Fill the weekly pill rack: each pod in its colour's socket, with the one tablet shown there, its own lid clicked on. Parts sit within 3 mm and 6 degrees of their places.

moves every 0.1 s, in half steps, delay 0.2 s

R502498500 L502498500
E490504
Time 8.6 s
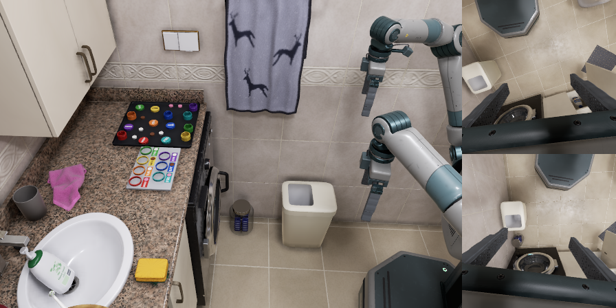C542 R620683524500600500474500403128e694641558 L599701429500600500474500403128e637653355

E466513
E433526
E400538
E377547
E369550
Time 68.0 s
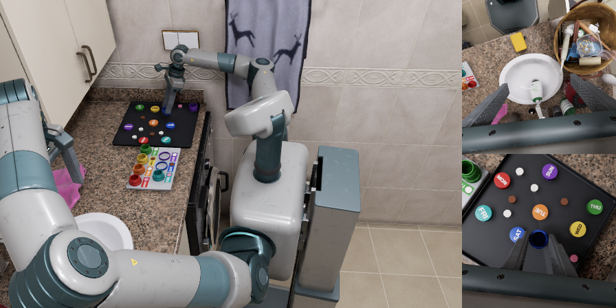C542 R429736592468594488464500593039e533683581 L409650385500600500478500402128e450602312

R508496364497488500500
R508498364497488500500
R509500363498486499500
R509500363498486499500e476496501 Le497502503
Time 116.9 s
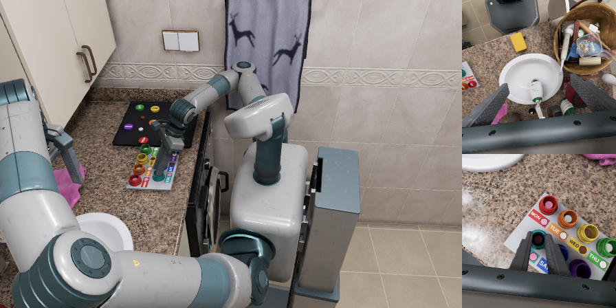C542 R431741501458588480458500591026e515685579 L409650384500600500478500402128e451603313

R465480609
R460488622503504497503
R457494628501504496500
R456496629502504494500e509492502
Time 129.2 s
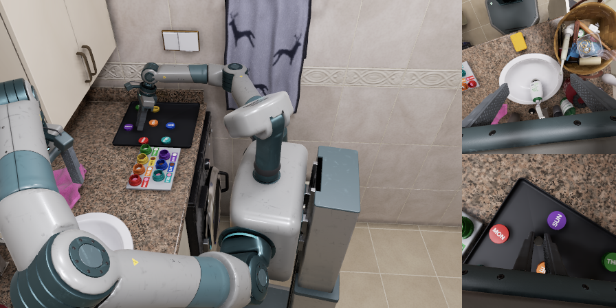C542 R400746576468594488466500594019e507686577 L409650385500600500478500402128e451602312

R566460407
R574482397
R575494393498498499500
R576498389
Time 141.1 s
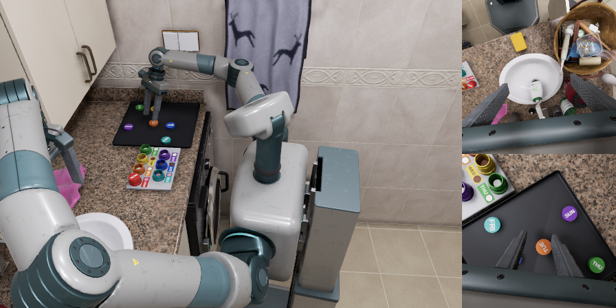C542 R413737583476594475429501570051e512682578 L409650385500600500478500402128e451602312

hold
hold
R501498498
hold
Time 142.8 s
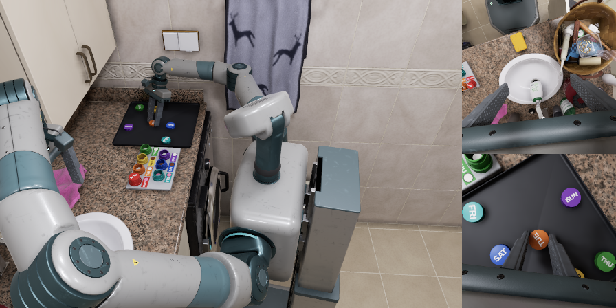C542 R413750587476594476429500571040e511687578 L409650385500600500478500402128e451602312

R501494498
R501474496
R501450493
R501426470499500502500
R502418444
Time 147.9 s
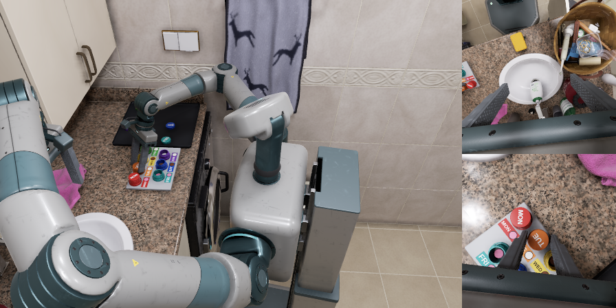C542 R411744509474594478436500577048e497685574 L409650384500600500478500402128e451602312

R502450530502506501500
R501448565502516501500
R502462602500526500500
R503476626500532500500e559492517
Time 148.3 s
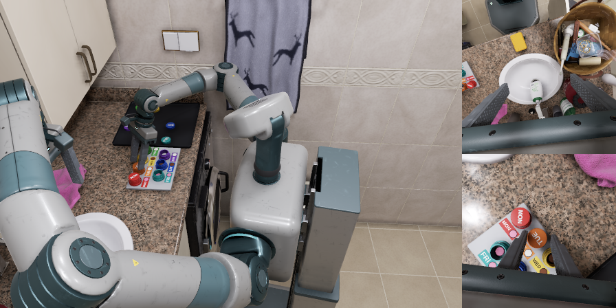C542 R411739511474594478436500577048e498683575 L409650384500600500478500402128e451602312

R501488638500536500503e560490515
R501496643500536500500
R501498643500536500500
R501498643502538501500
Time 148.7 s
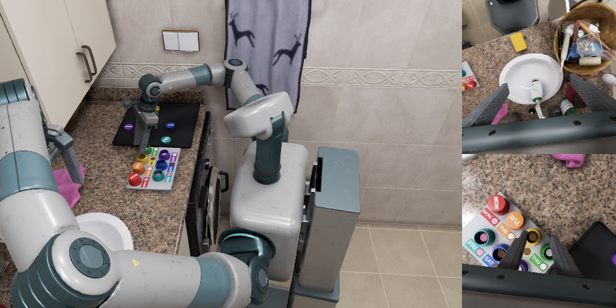C542 R411735530470594483450500587051e507681577 L409650385500600500478500402128e451602312

R500498642502538501500
R500498642503538500500
R500498642503538500500
R501496643503538500500
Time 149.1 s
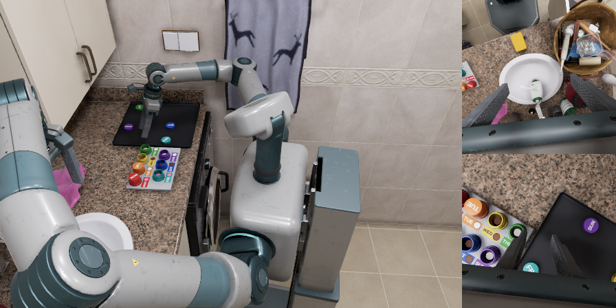C542 R410735555467594489470501596051e515681579 L409650385500600500478500402128e451602312

R501496643502538501500
R501496643502536501500e494496498
R500498642502536501500e483494496
R500500642503538500500e471494494
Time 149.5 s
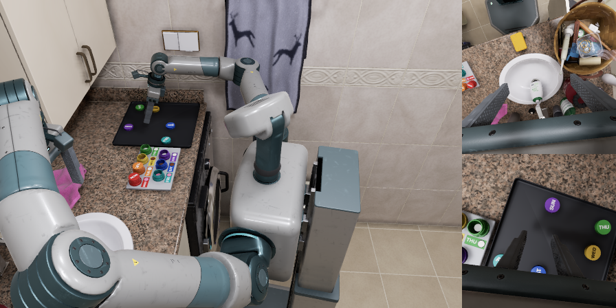C542 R410735580466594497492501600051e518682580 L409650385500600500478500402128e451602312

R499512631503536500500e467498493
R500524611503532500500
R500534582503526500500
R501538550503518500500
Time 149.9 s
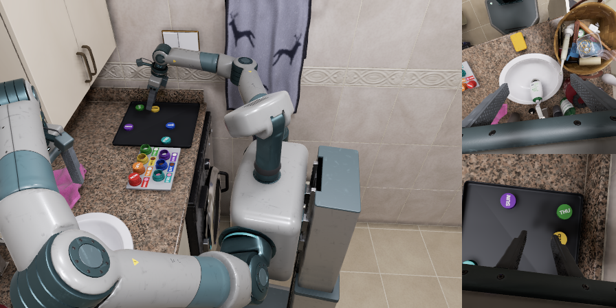C542 R410736604466594504513501599051e515681579 L409650385500600500478500402128e451602312

R501530521503510503500
R499516504
R501504498502502501500
hold
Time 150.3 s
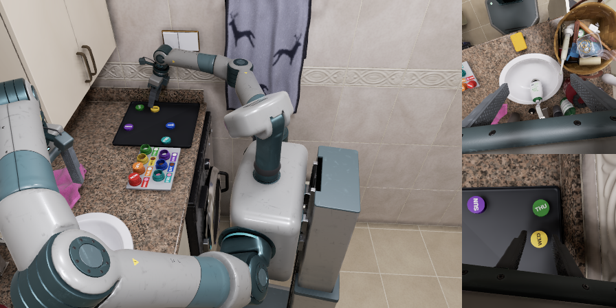C542 R410742615467594508525501597051e512682578 L409650385500600500478500402128e451602312

hold
hold
hold
hold
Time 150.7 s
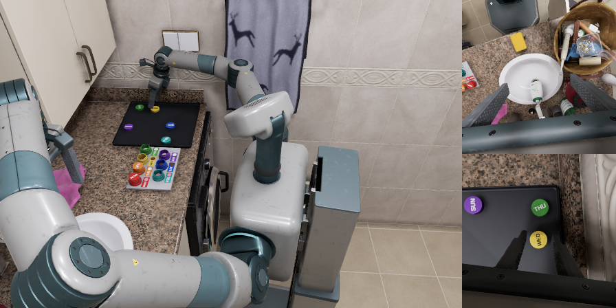C542 R410743615467594509526500597051e512683579 L409650385500600500478500402128e451602312

R501496496
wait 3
R504514498
R504530498
R506540499
R504534498
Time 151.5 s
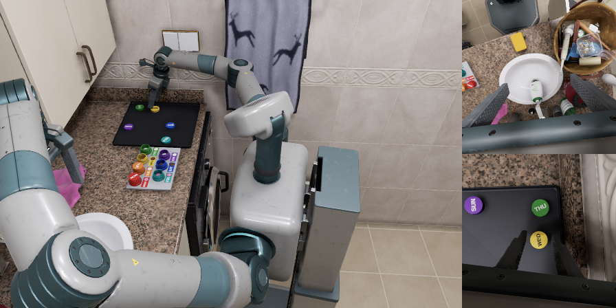C542 R410743615467594509526500597051e512683579 L409650385500600500478500402128e451602312

R504522498
hold
hold
hold
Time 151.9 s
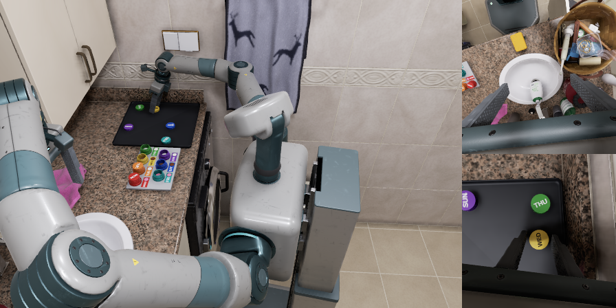C542 R410750615467594509526500597051e513685579 L409650385500600500478500402128e451602312

R500498497500500500477
hold
hold
R503496497
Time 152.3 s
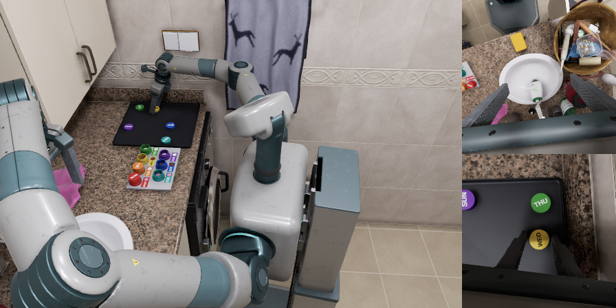C542 R411750615467594509526500597040e513685579 L409650385500600500478500402128e451602312

R503492497
R503474497
R501450493
R503426471502492501500
R503416443500484503500
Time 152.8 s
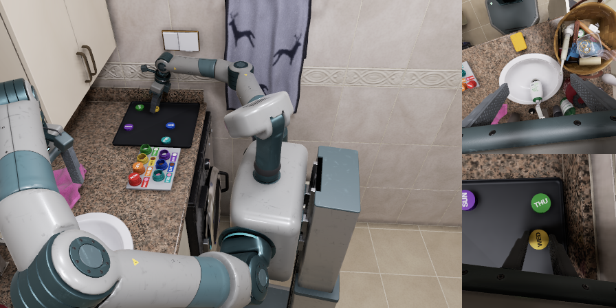C542 R411749615467594509526500597040e513685579 L409650385500600500478500402128e451602312

R505430406502472504500
R506452379501464506500
R505478362501458506500
R505490354498456506500
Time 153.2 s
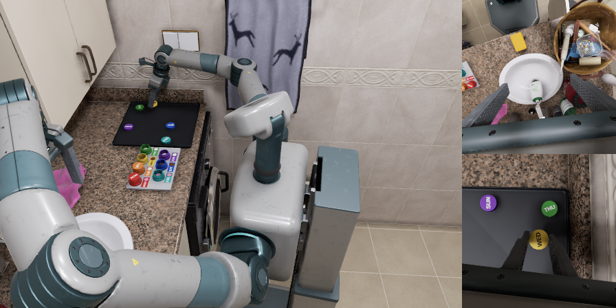C542 R411737608465593507519500598039e516682579 L409650385500600500478500402128e451602312

R505498352498456506500
R505498352498456506500e513500503
R505498352498454506500e503500503
R505498352496454505500e496500502
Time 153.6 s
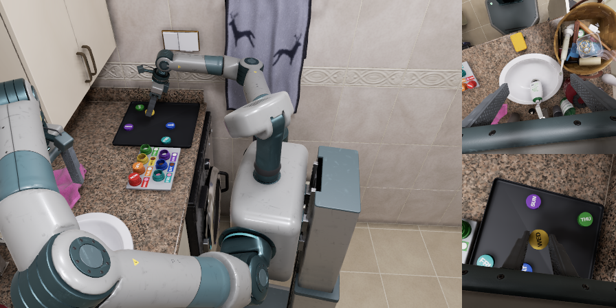C542 R411735584461592499494499600039e522682580 L409650385500600500478500402128e451602312

R505498352495454506500e490502500
R505498352495456506500e483502499
R504498350495456506500
R504500353495456506500
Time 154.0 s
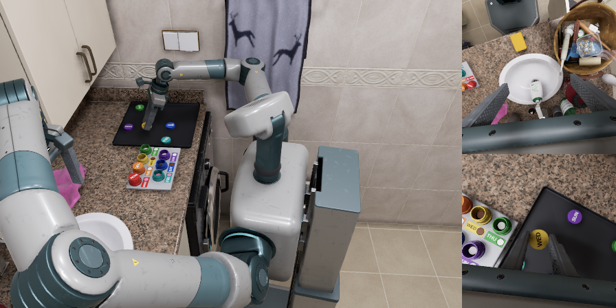C542 R412734560460591488469499595039e523682580 L409650384500600500478500402128e451602312

R504504366496458505500
R506508386496464505500
R504516416496474502500
R505518447496484502500
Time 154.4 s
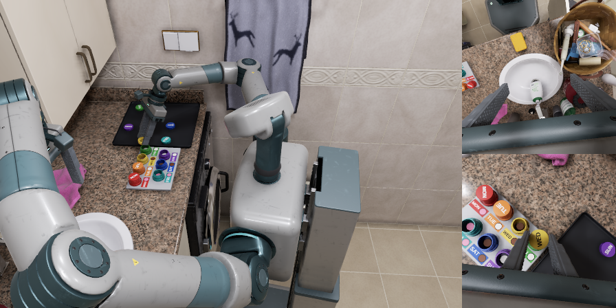C542 R412735536461589476446499584040e519683580 L409650385500600500478500402128e451602312

R503514471
R503506487499496502500
hold
R501498498
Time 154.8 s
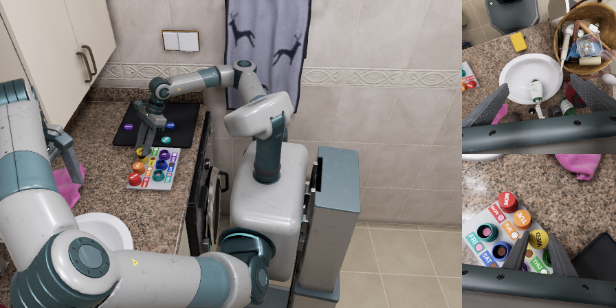C542 R413738525463588470436500577040e515684579 L409650385500600500478500402128e451602312

hold
hold
hold
R501508498
R501516498
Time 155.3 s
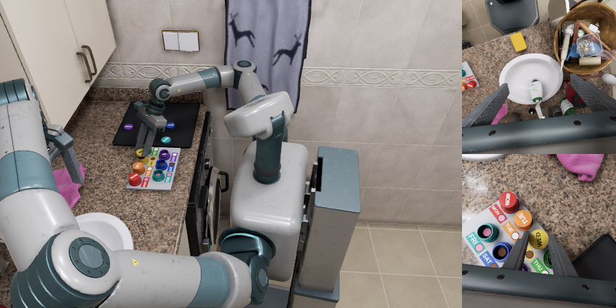C542 R413738524463588469436500577040e515685579 L409650385500600500478500402128e451602312

R501518498
R500512497
R497504495
R495502491501500498500
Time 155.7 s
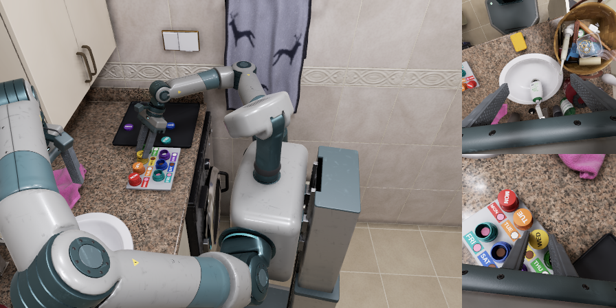C542 R413741524464588469436500577040e515685579 L409650385500600500478500402128e451602312

R494502492508500494500
R497502495513500487500e455488492
R498506496515500484500
R501512496514500483500
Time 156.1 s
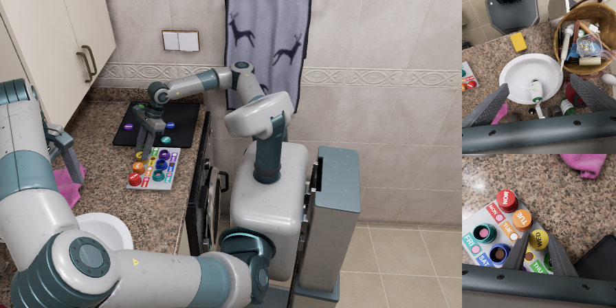C542 R412742524465589471436500577040e513686579 L409650385500600500478500402128e451602312

R501520498
R501524498505500494500
R503526500
hold
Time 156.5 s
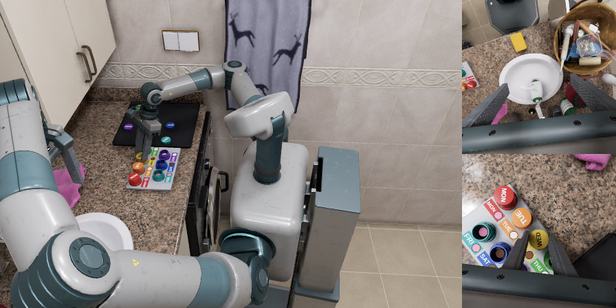C542 R412743524473594477436500577040e506684577 L409650384500600500478500402128e451602312

R501512498
R503502497
R503500497
hold
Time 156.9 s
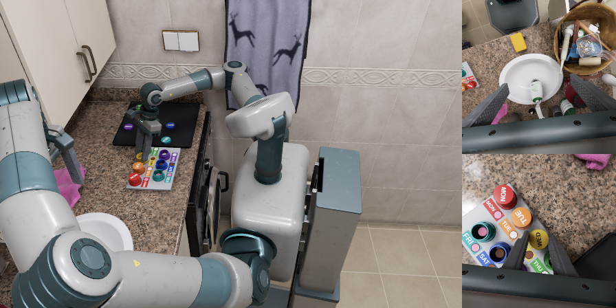C542 R412743524473594478436499577040e506684577 L409650384500600500478500402128e450602312

hold
hold
hold
hold
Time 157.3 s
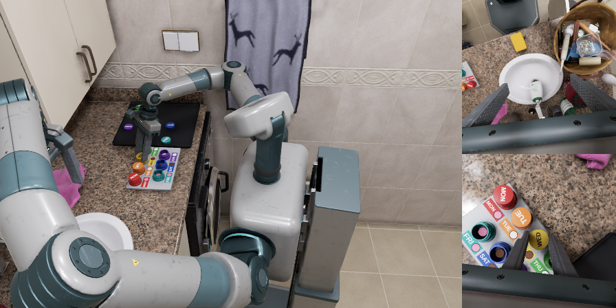C542 R412743524474594478436500577040e505684577 L409650384500600500478500402128e451602312

R503500497500500500510
R503500497500500500508
hold
R501498498
R500488500
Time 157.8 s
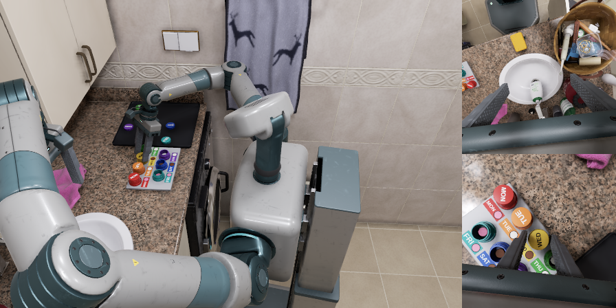C542 R412743524474594478436500577048e505684577 L409650384500600500478500402128e451602312

R499468504
R494454526500506500500
R489450558500520500500
R483462590500532500500
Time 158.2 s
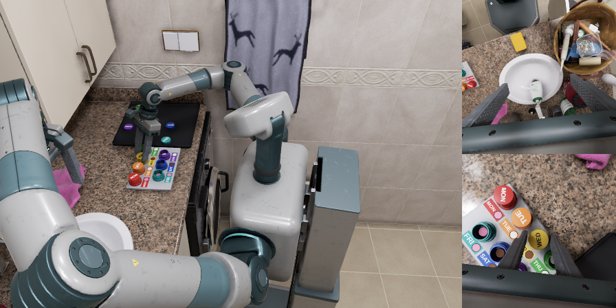C542 R412742524474594478436500577048e505683577 L409650384500600500478500402128e451602312

R480476613500542500500
R475488625500546500503
R474494629500548500500e514492501
R474496629502548501500
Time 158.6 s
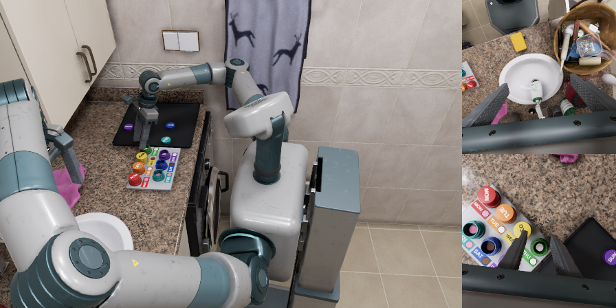C542 R409735537471594482448500585048e508682578 L409650384500600500478500402128e451602312

R473496631502548501500
R474498629503548500500
R474498629503548500500
R474498629503548500500
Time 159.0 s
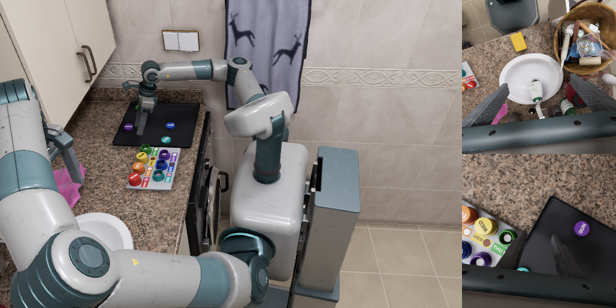C542 R404735559467594490474501596051e510681578 L409650385500600500478500402128e451602312

R474498629502548501500
R474498629502548501500
R474498629502548501500
R473498628503548500500
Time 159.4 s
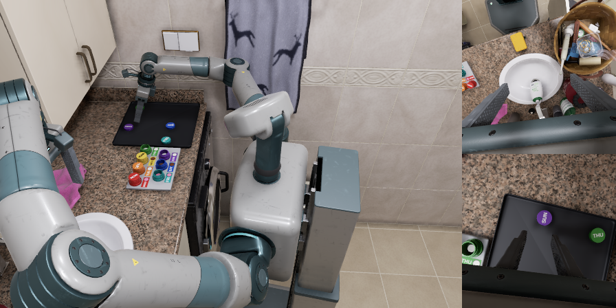C542 R400735581466594499501501600051e507681577 L409650385500600500478500402128e451602312

R473502628504548501500e435490478
R475510616504546501500
R480524600504540501500
R487534572504532501500
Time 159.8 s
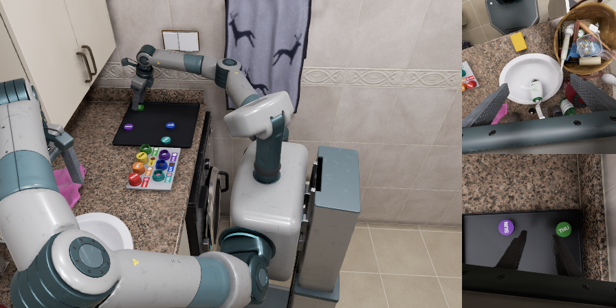C542 R395735603468594508529501596051e499680575 L409650385500600500478500402128e451602312

R493538543503522500500
R496530517503514500500
hold
R500504497
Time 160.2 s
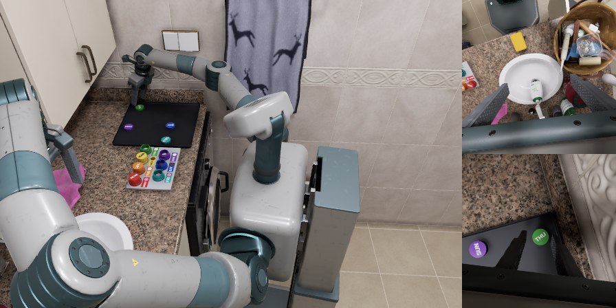C542 R392740618470594516548501588051e490681572 L409650385500600500478500402128e451602312

R501498498502500501500
hold
hold
R500514497
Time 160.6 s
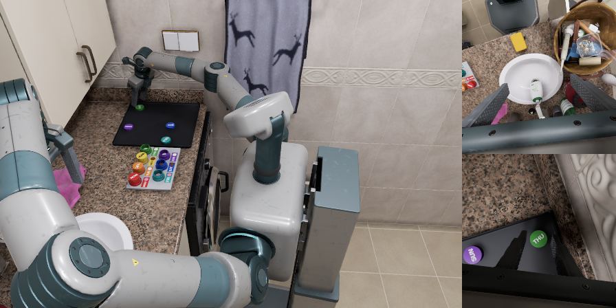C542 R392742619471594517550500586051e489682571 L409650385500600500478500402128e451602312

R501530496
R501540496
R503536497
R501522498
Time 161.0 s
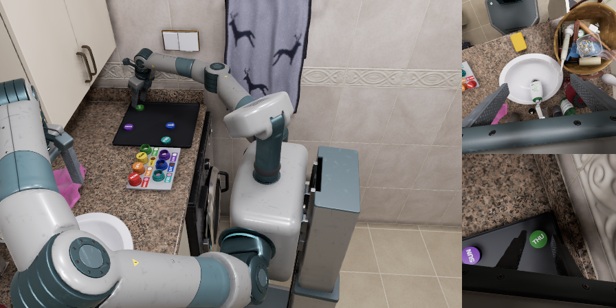C542 R392745619470594517550500586051e490683571 L409650384500600500478500402128e451602312

R501508498
hold
hold
R503496497500500500477
